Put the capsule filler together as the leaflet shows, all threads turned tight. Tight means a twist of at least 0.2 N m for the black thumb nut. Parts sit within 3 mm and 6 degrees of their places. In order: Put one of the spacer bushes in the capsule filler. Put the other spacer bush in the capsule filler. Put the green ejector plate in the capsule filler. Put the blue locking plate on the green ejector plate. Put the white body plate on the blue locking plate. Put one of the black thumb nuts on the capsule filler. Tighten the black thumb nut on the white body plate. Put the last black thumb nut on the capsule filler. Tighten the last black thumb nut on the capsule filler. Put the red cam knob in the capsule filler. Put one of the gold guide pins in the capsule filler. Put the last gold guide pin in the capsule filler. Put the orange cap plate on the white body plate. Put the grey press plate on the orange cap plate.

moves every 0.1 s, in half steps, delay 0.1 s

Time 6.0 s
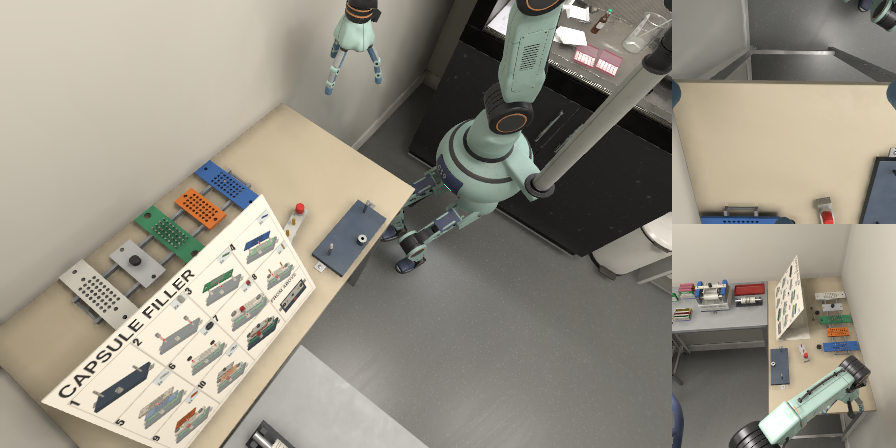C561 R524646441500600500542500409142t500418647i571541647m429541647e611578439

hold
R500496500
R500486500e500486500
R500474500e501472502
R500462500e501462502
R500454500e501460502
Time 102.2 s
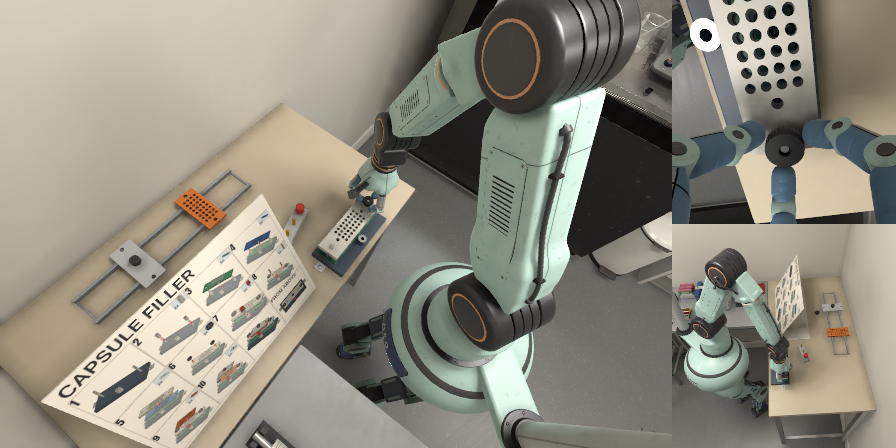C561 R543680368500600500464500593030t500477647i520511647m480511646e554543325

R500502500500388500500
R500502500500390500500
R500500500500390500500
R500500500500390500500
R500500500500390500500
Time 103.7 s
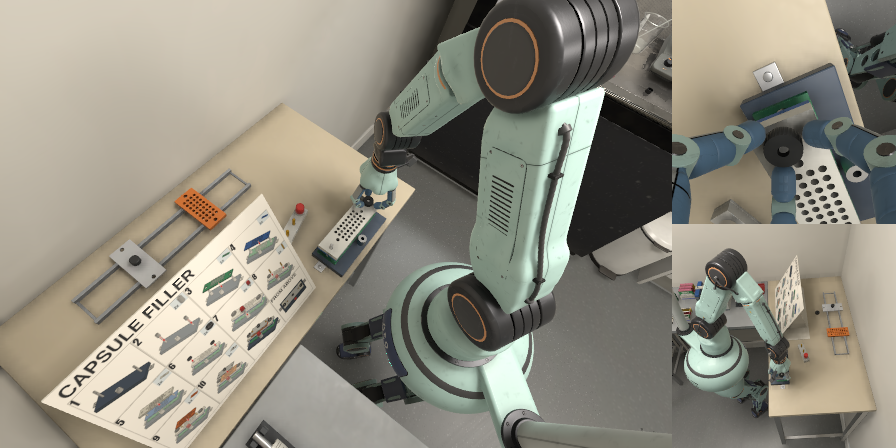C561 R543681368500600500501500400030t500477647i520511647m480511646e554544325

hold
Rt500505500i495497500m504498500
R500500500500504500500
R500500500500508500500t500505500i495497500m504498500
R500500500500510500500t500501500i498500499m502499500
R500500500500518500500t500504498i494497497m504497498
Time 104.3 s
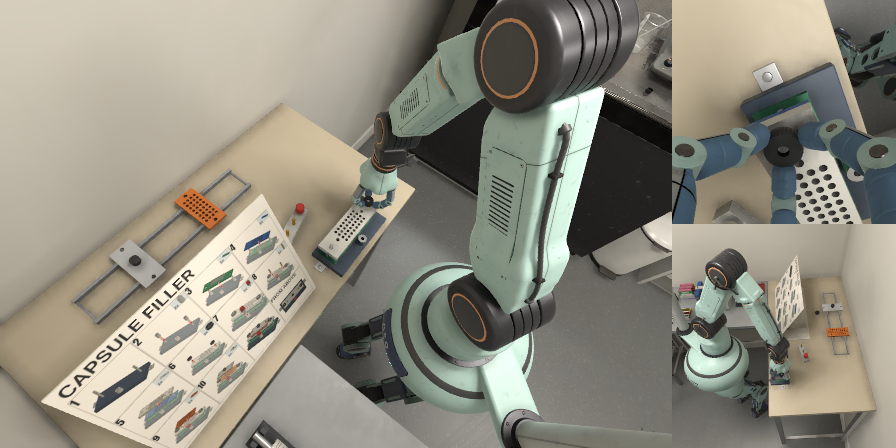C561 R543681368500600500498500400023t500480647i517510648m483510647e554544325

R500500500500554500500t500507497i490495495m508495496
R500500500500590500500t500509496i487493494m511493494
R500500500500606500500i489494495m509493495
R500500500500610500500i489494494m510493494
R500500500500610500500
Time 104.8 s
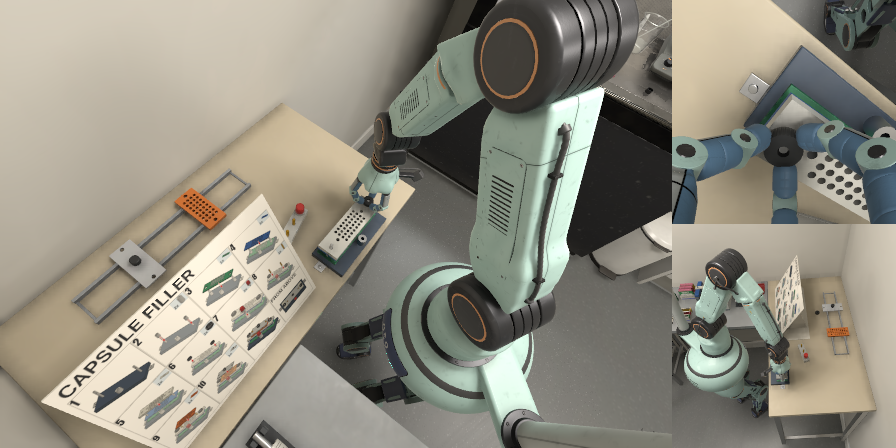C561 R543681368500600500443500418021t500482646i516509647m484510646e554544325

R500500500500610500500
R500498500500610500500
R500498500500612500500
R500500500500612500500m509492495
R502498501499610502500
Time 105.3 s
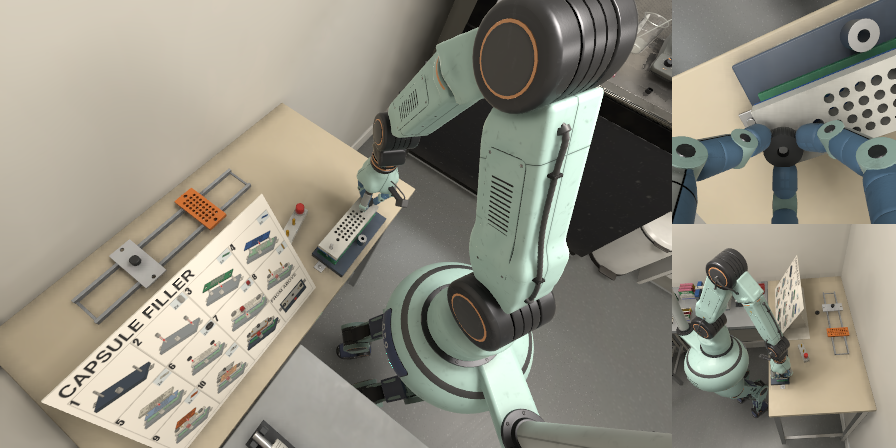C561 R542681368500600500400500508021t500482646i516509646m484510646e554544325

R503498500499610502500
R501500498500612500500
R501500498500610500500
R501498498500610500500
R501498498500610500500
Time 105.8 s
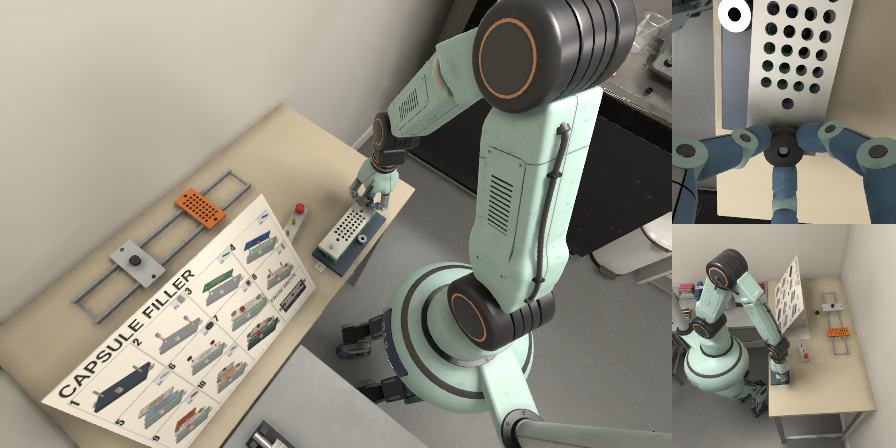C561 R542681368500600500456500590021t500482646i516509646m484510646e554544325

R501500498500612500500
R501500498500610500500
R501498498500610500500
R501498498500612500500
R501498498500612500500
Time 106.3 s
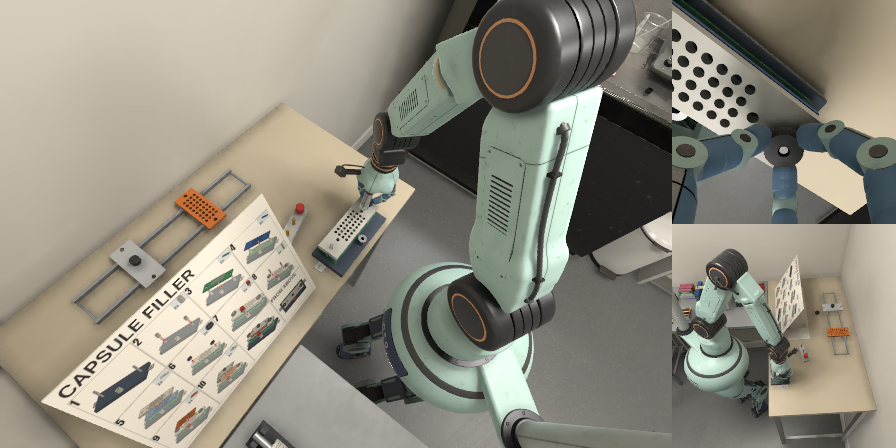C561 R542681368500600500555500584021t500482646i516509646m484510646e554544325

R501500498500610500500
R500500500500610500500t500509496i488495495m508491495
R500498500500612500500
R501498498500610500500
R500500497500610500500
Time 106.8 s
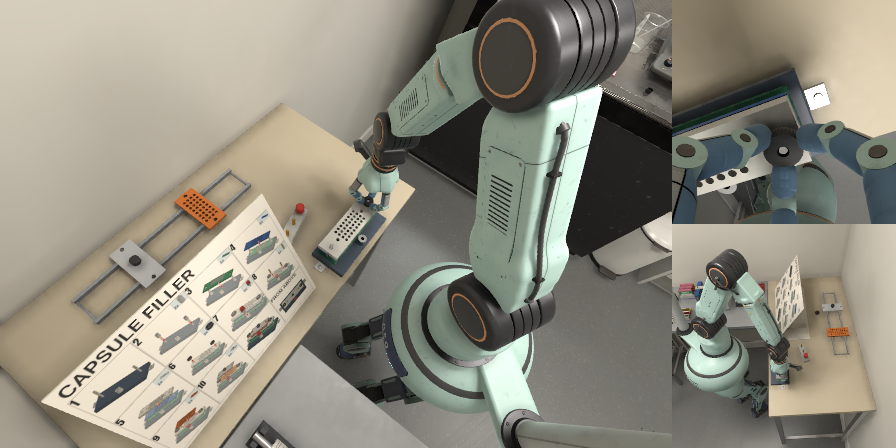C561 R543681368500600500600500495021t500482646i516509646m484509646e554544325

R498500499500610500500
R498498499500610500500
R500498500500604500500
R500500500500566500500
R498500499500524500500i490494495
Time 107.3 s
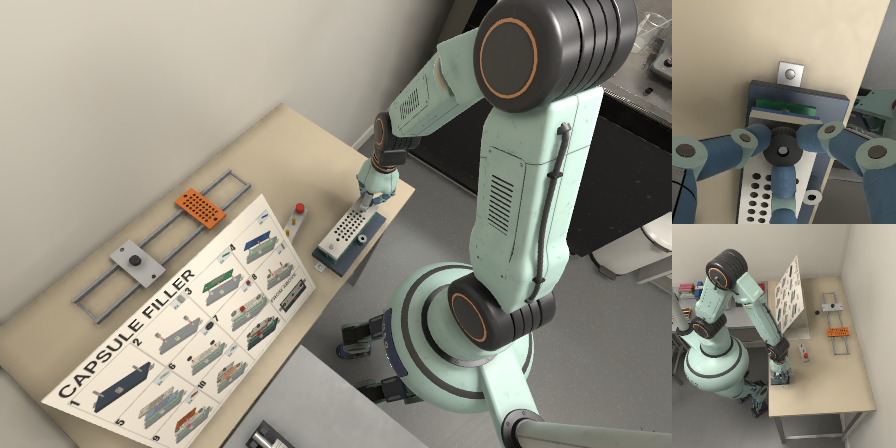C561 R543681368500600500548500412021t500481646i516509647m484509646e554544325

Rt500508497i492495496m508493496
R500498500t500507497i493495497m506494497
R500498500500498500500t500505497i494496497m505495497
R500500500500494500500t500502499i498499499m502498499
R500500500500492500500t500499500i501501500m499500500
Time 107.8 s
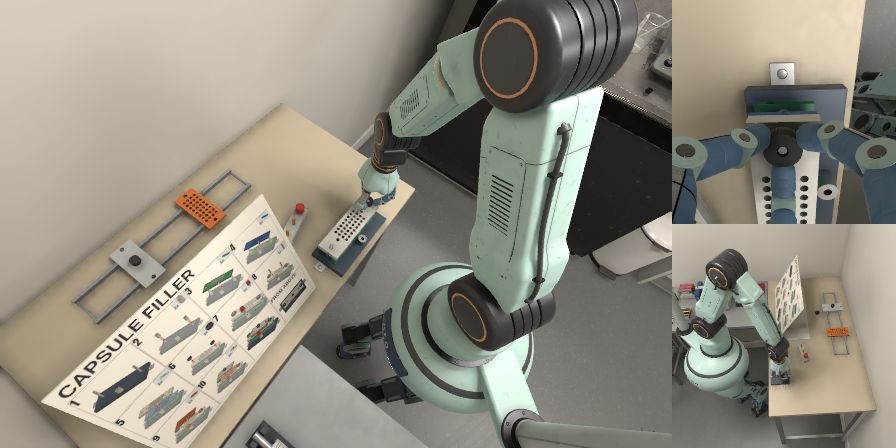C561 R543681368500600500539500408021t500481646i516509647m483509646e554544325

R500498500500490500500t500497500i503502500m497502500
R498500499500482500500t500497500
R498500499500444500500
R500500500500404500500i502501500
R502500501500386500500t500499500
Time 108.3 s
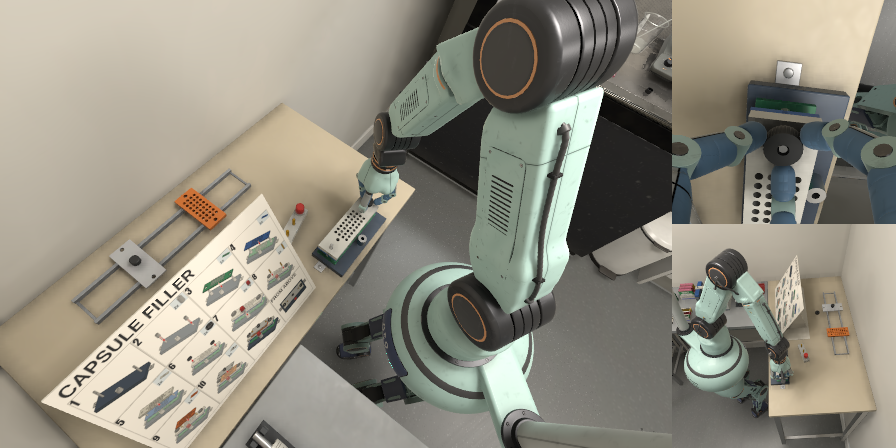C561 R542681368500600500567500426028t500477647i519511647m480511646e554544325

R500500500500382500500m499501500
R500500500500382500500
R500500500500380500500
R500500500500380500500
R500500500500380500500
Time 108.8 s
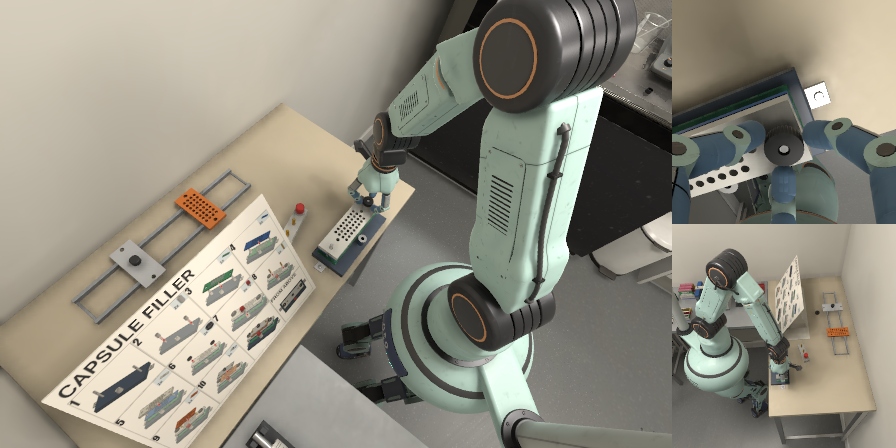C561 R543681368500600500599500516031t500477647i520512647m480511646e554544325

R500500500500380500500
R500500500500382500500
R500500500500382500500
R500500500500382500500
R500500500500380500500
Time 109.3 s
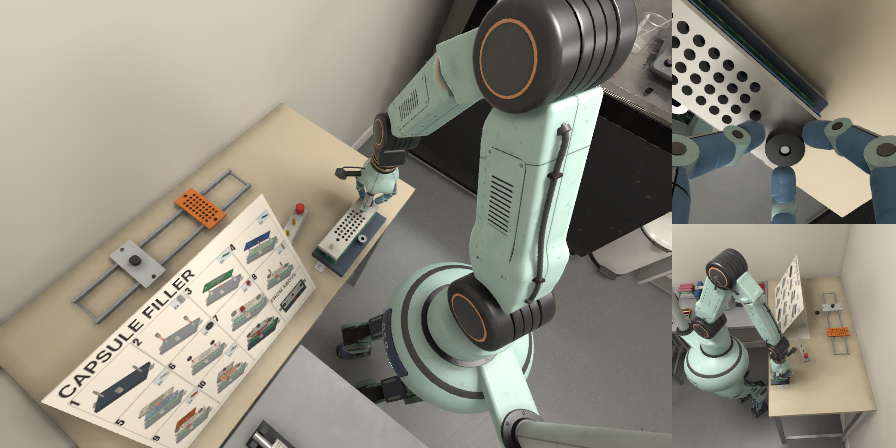C561 R543681368500600500529500596031t500477647i520512647m479512646e554544325

R500500500500380500500
R500500500500382500500
R500500500500382500500
R500500500500382500500
R500500500500380500500
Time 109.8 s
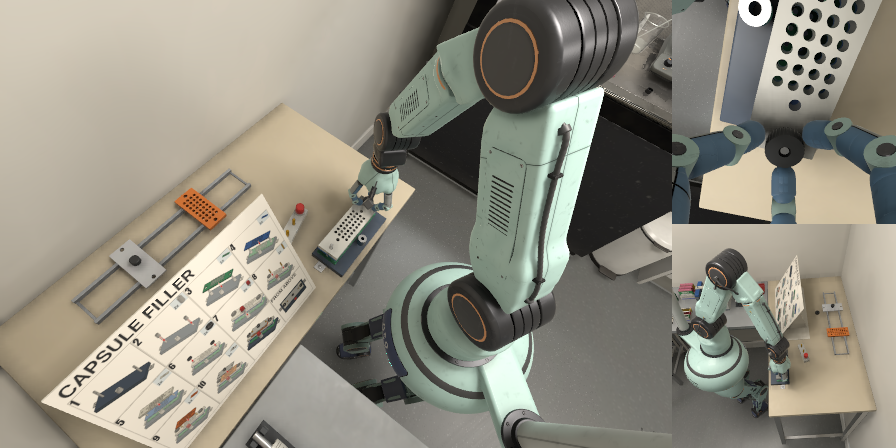C561 R543681368500600500427500568031t500477647i520512647m479512646e554544325

R500500500500380500500
R500500500500380500500
R500500500501382498500
R500500500501382498500
R500500500500382500500
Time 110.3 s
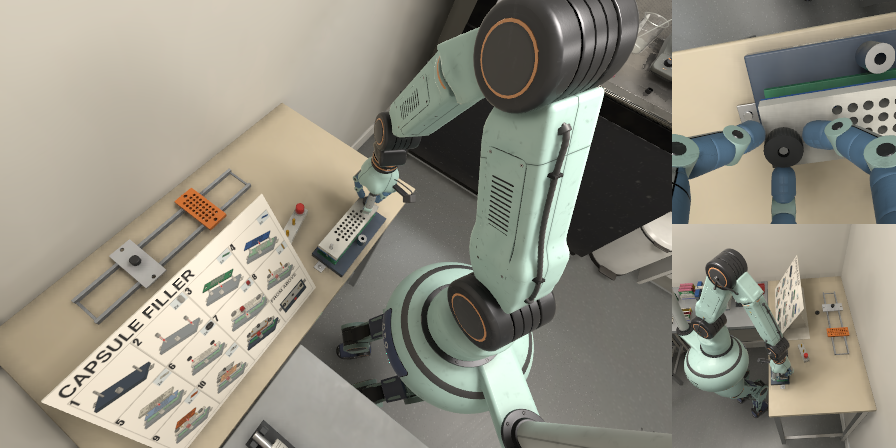C561 R543681368500600500407500464031t500477647i520512647m479512646e554544325

R500500500500382500500
R500500500500382500500
R500500500500388500500
R500500500500430500500
R500500500500474500500
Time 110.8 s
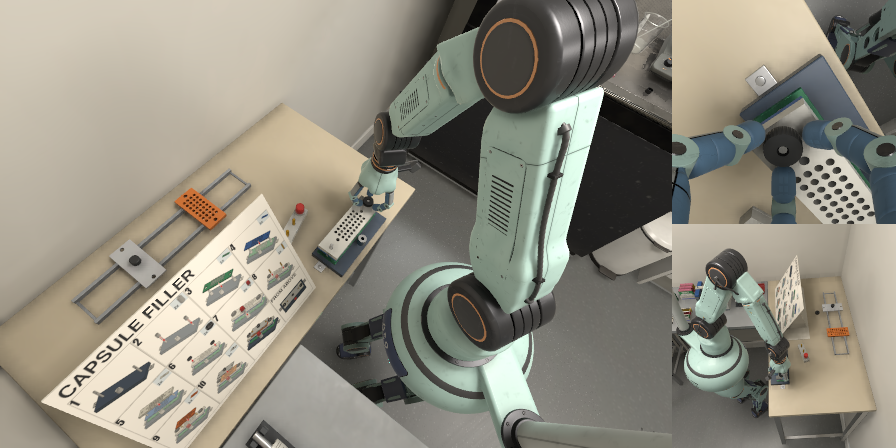C561 R543681368500600500489500401031t500477647i520512647m479512646e554544325

hold
hold
R500500500500506500500t500505500i495497500m504498500
R500500500500510500500
R500500500500510500500t500505500i495497500m504498500
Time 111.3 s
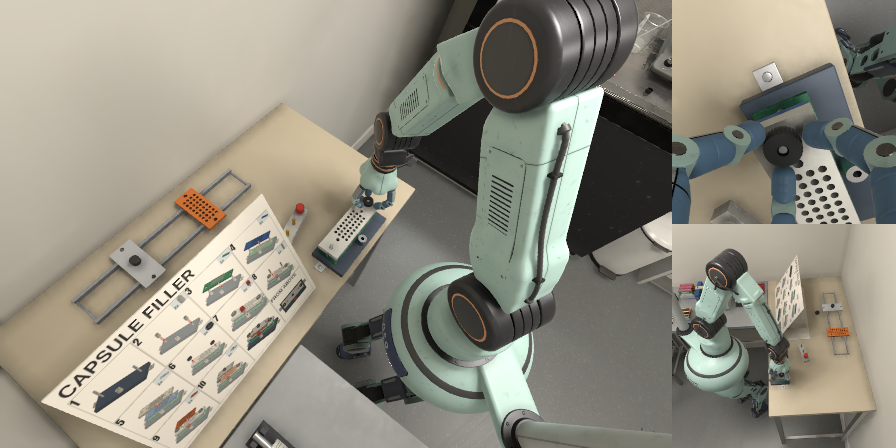C561 R543681368500600500499500400029t500478647i519511647m480511646e554544325

R500500500500518500500t500500499i495497500m504498500
R500500500500552500500t500502499i498499499m501500500
R500500500500590500500t500505498i494497497m504497498
R500502500500608500500t500509497i489496494m508494495
R500502500500610500500t500510496i487495493m511492494
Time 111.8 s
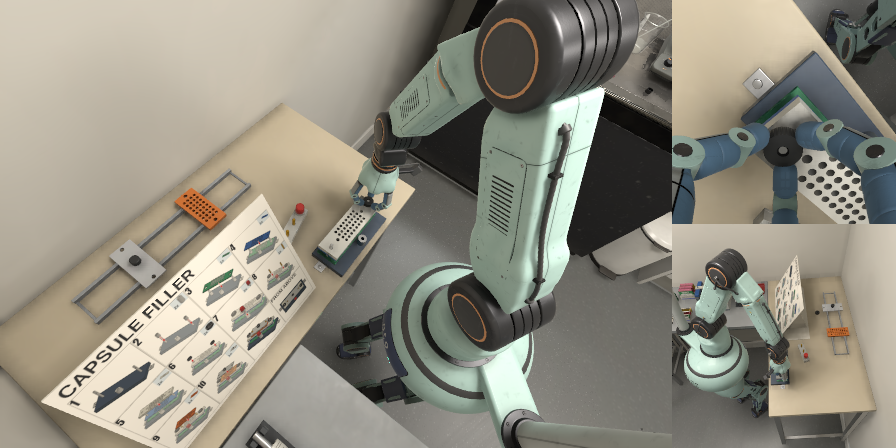C561 R543681368500600500460500409022t500480646i517508647m483511647e554544325

R500500500500610500500i487495494
R499500502500610500500
R499500502500610500500t500508497i487496494m510492494
R499500502500612500500m510491494
R499500502500612500500
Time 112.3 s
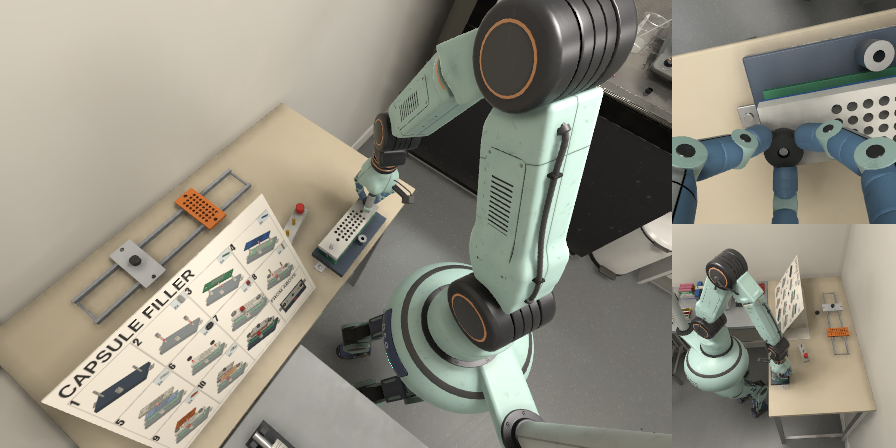C561 R543681368500600500401500487020t500482646i516508647m484510646e554544325

R500500500500610500500
R502500501500610500500
R502500501500610500500
R502500501500612500500
R502500501500610500500
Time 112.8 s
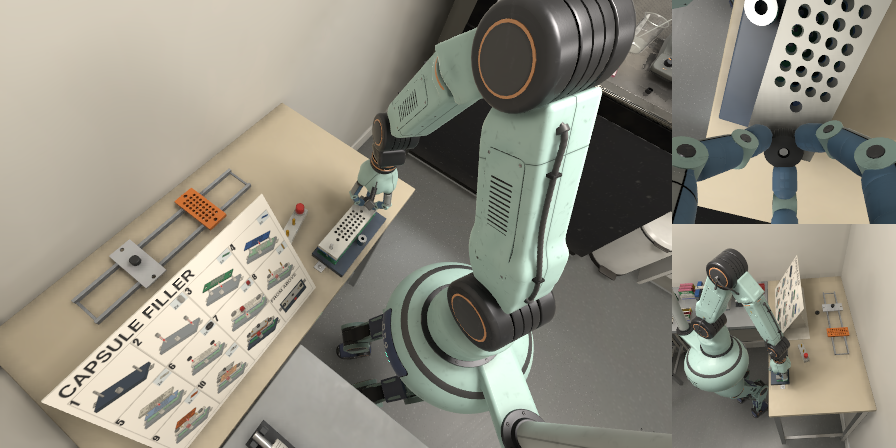C561 R542681368500600500439500579020t500482646i516508647m484510646e553544325

R502500501502610501500
R503500500502610501500i487497494
R503500500499610502500
R503500500499612502500
R503500500500610500500
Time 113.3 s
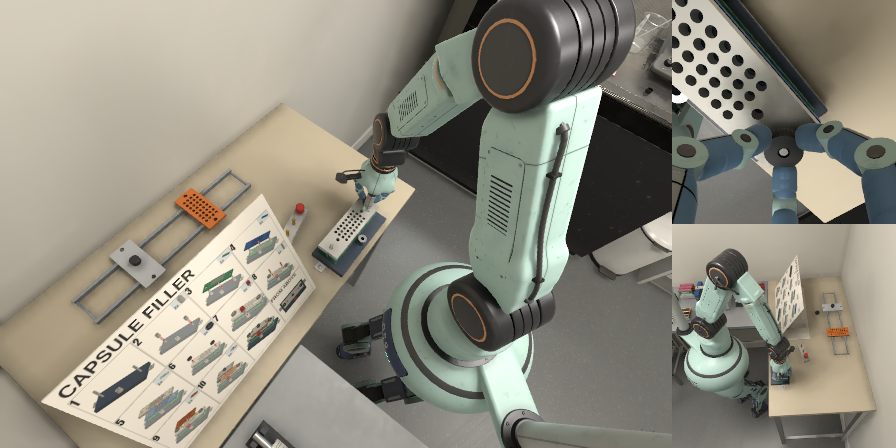C561 R542681368500600500537500593020t500482646i515508647m484510646e554544325

R501500498500610500500
R502500497500610500500
R502500497500612500500
R502500497500612500500
R502500497498610499500
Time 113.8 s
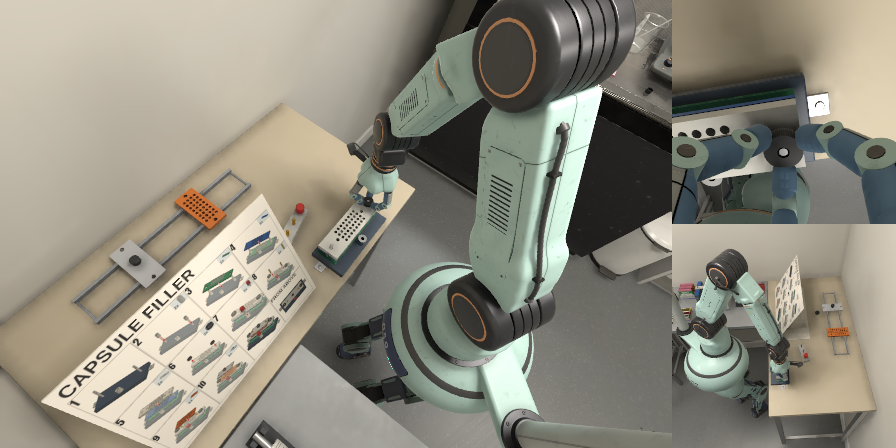C561 R542681368500600500599500515020t500482646i515509647m484510646e554544325

R500500497498610499500
R500500497500612500500i486498494m510491494
R500500497500610500500
R500500497500602500500
R500500497500564500500
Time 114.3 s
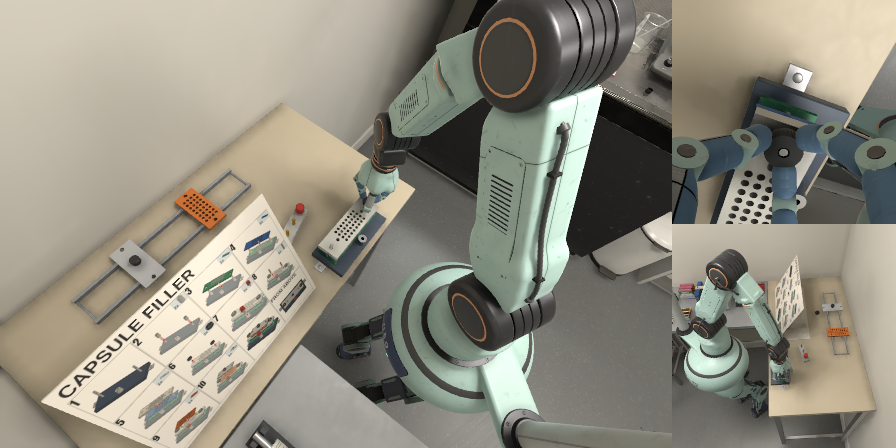C561 R543681368500600500563500422020t500482646i515509647m484510646e554544326

R500500497500524500500
hold
hold
R498500499500494500500t500506498i490498496m508494496
R498500499500490500500t500502499i497499499m503498499
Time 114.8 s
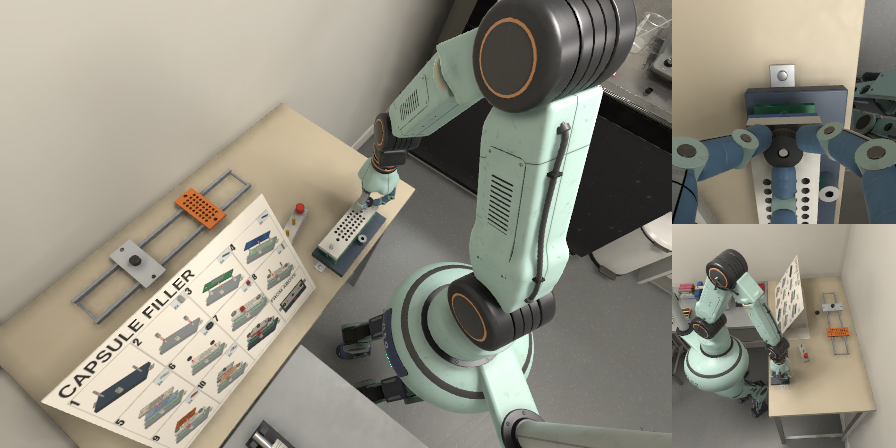C561 R543681368500600500538500407020t500482646i515509647m483509646e554544325

R500500497498488499500t500499500i501500500m499500500
R500500497498482499500t500497500i503501500m497501500
R498500499500446500500t500496500i503502500m497502500
R498500499500408500500
R498500499500392500500i503502500m500501500
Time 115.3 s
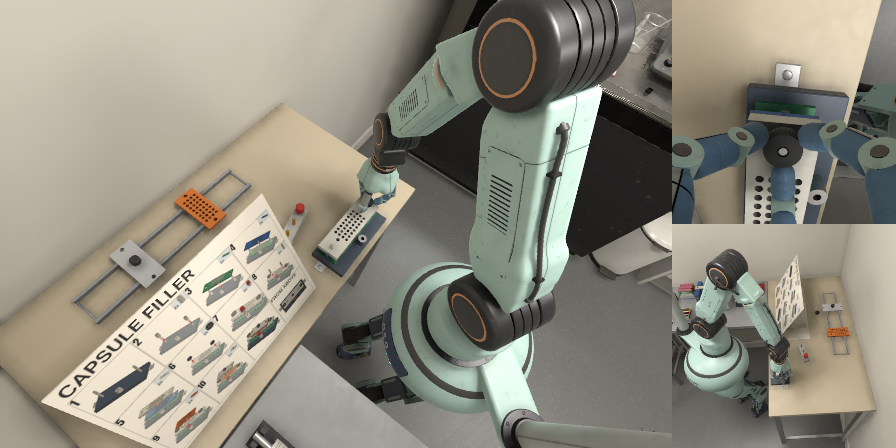C561 R543681368500600500558500418026t500478647i517510647m481510646e554544325

R500500500500390500500
R500500500500390500500
R500500500500390500500i501500500m499500500
R500500500500390500500m499500500
R500500500500390500500
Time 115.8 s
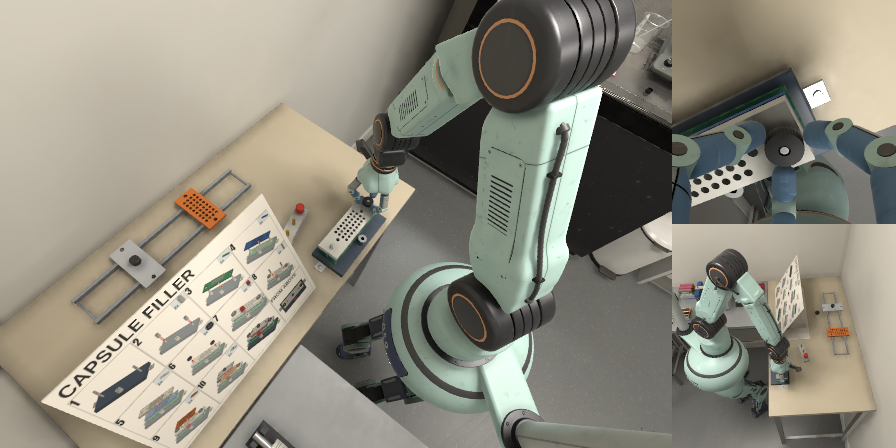C561 R542681368500600500600500507030t500477647i520512647m480511647e553544325

R500500500500392500500
R500500500500390500500
R500500500500390500500
R500500500500390500500
R500500500500390500500
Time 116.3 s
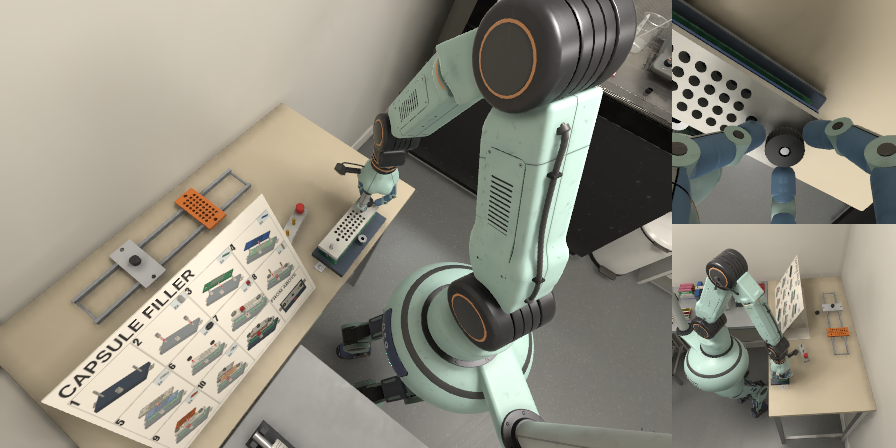C561 R542681368500600500545500589031t500477647i520512647m479512647e554544325

R500500500500390500500
R500500500498390499500
R500500500500390500500
R500500500500390500500
R500500500501388498500
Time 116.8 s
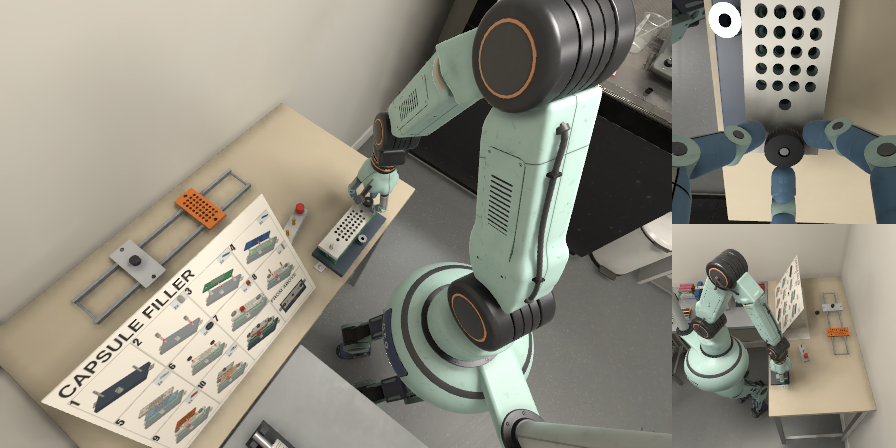C561 R542681368500600500446500584031t500477647i520512647m479511647e554544325

R500500500500388500500
R500500500500390500500
R502500501500390500500
R500500500500390500500
R500500500500390500500
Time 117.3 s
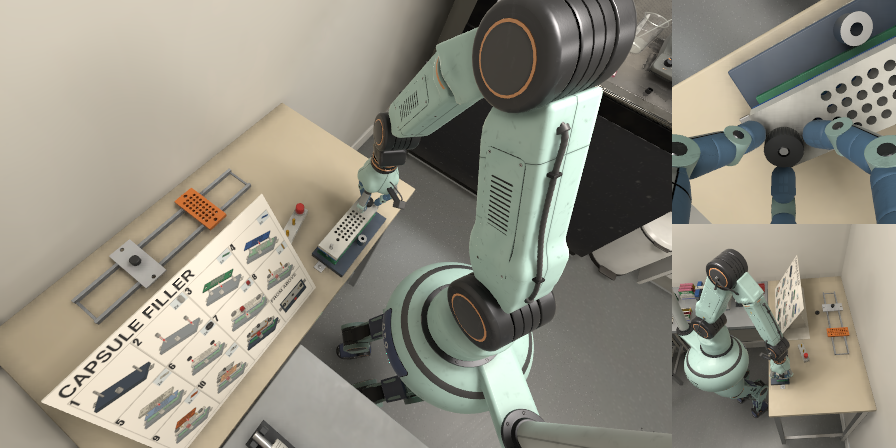C561 R543681368500600500400500496031t500477647i520512647m479511647e554544326

R500500500500390500500
R500500500500388500500
R500500500501388498500
R500500500501390498500
R500500500500396500500
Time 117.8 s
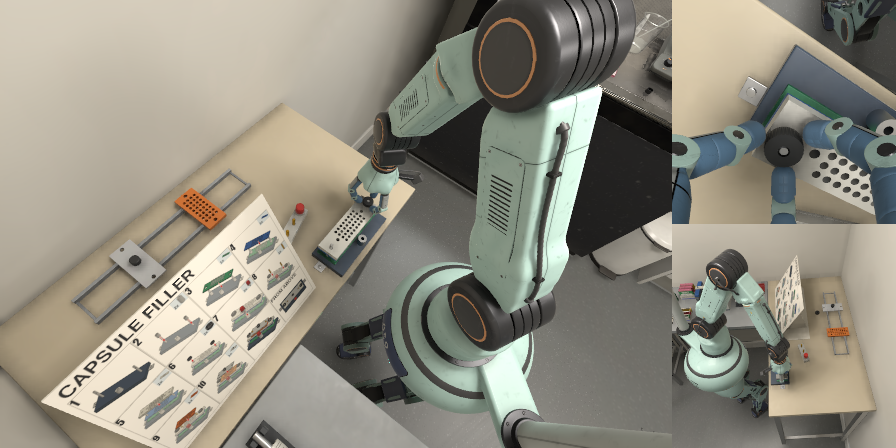C561 R543681368500600500453500412031t500477647i520512647m479511647e554544326

R500500500500436500500
R500500500500478500500
hold
hold
R500500500500504500500t500505500i495497500m504498500
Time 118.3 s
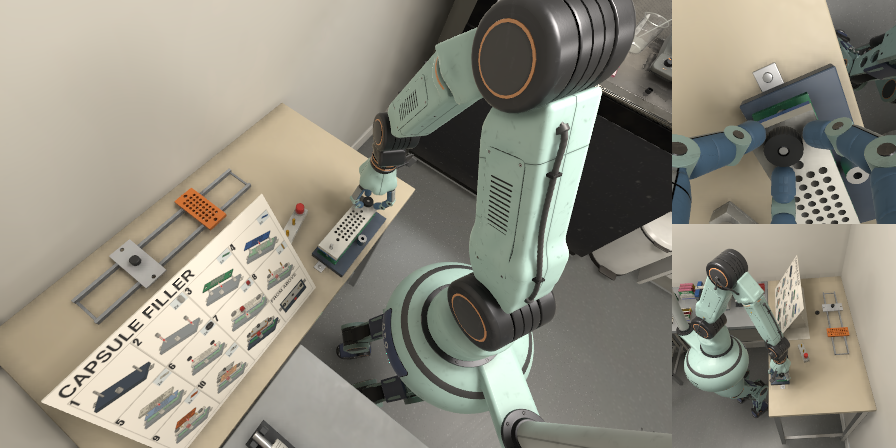C561 R542681368500600500501500400031t500477647i520512647m479511647e553544325

R500500500500508500500
R500500500500510500500t500505500i495497500m504498500
R500500500500518500500t500501500i495497500m505498500
R501500498500556500500t500503498i496498498m503498498
R501500498500596500500t500507497i492496496m507496497
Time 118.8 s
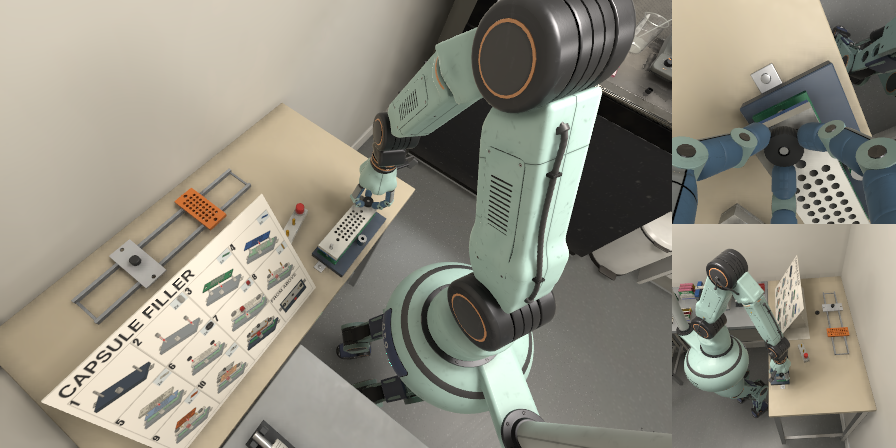C561 R542681368500600500492500400023t500481647i517509648m483510647e553544325

R500502500500614500500t500510495i488494493m510493494
R500500500500618500500t500510496m511493494
R500500500500620500500
R500500500500620500500m510494495
R500500500500620500500
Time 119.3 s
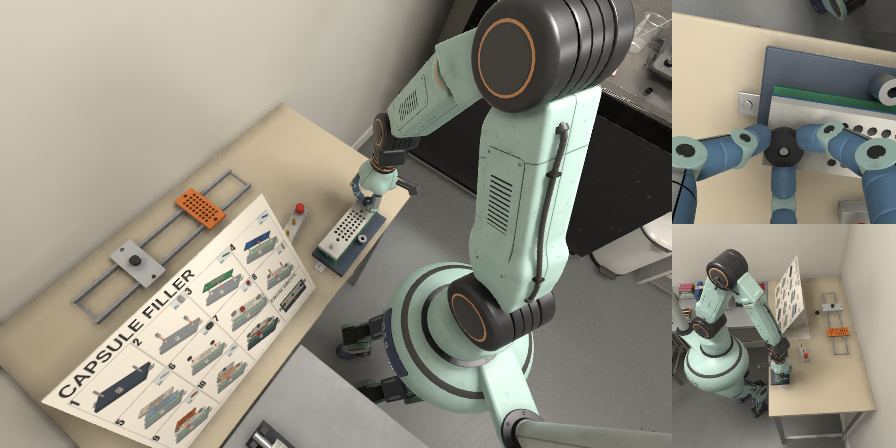C561 R542681368500600500411500454021t500482646i515509647m483509646e553544326

R500500500500620500500
R500498500500620500500
R500498500500620500500
R500500500500620500500
R500500500502618501500
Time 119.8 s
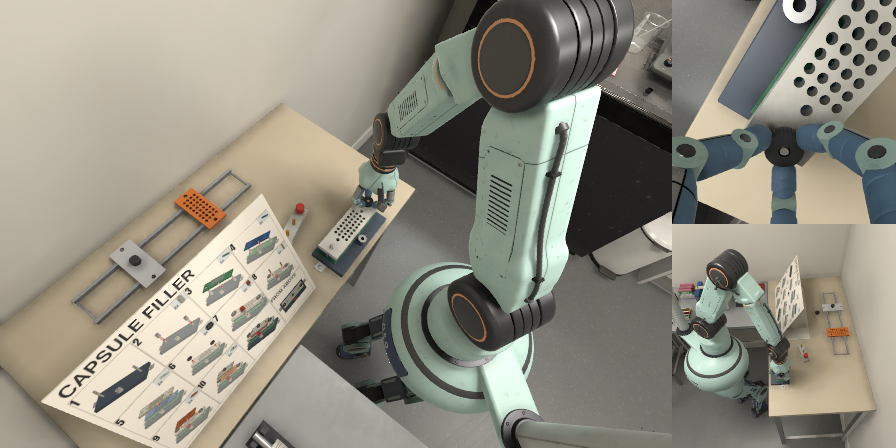C561 R543681368500600500420500560021t500482646i516509647m484509646e553544326

R500500500502618501500
R500500500500618500500
R500500500500620500500
R500500500500618500500
R500498500500620500500
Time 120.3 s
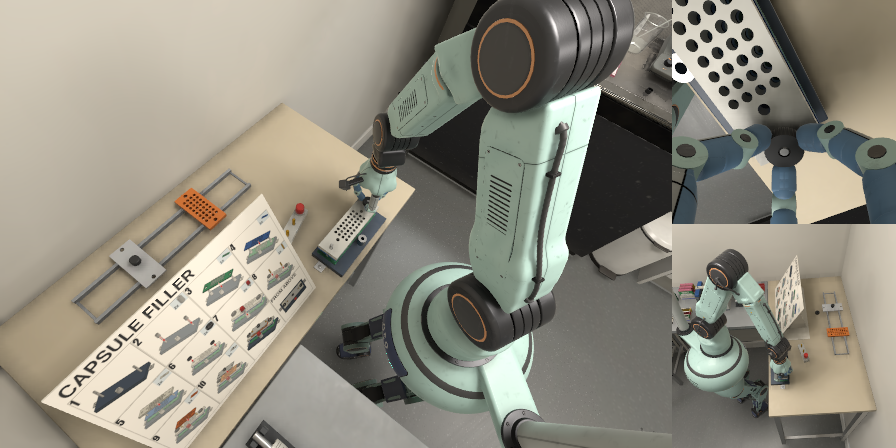C561 R542681368500600500530500595021t500482646i516509647m484510646e553544326

R500500500500618500500
R500500500500618500500
R501498498500620500500
R501500498502618501500
R500500500500618500500
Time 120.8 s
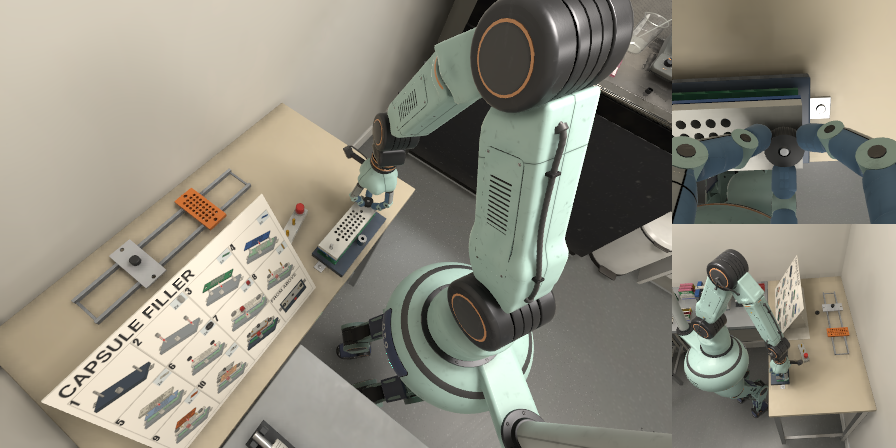C561 R542681368500600500597500526021t500482646i516509647m484509646e553544326

R500498500500618500500
R500500500500618500500
R501500498500620500500
R501498498500612500500
R500500500500570500500
